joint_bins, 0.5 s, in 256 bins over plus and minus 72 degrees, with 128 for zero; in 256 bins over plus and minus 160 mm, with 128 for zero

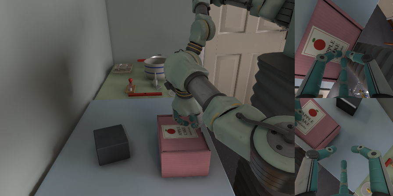R joints 114 47 -132 133 69 -58 -171, 465 -185 185, 44 20 -88, 31 -95 -6, 44, tips 0 -30 147, 26 15 146, -26 15 146. L joints 64 22 -68 100 -129 106 -79, 436 -3 135, -19 -36 -91, -43 -81 40, 11, tips 0 14 146, 12 -7 147, -12 -7 146. Torso joints 416. Base. Camera 553 559 509, 4 -90 -44, -100 -2 -5

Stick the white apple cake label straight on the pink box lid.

128 128 128 128 128 128 128 79 128 128 128 128 128 128 128 128 128 134 136 131 122 134 134 114 21 128 128 128 128 128 128 128 128 128 128 128 128 128
